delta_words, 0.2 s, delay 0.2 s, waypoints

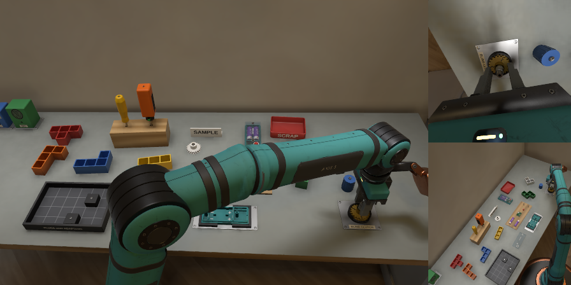R 355 799 587, 0 100 0, 0 0 100, 34. Base. Camera 846, -4 68 73, 100 5 0

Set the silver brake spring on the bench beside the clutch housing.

R right 0 tipaway 0 close 24 B500500500
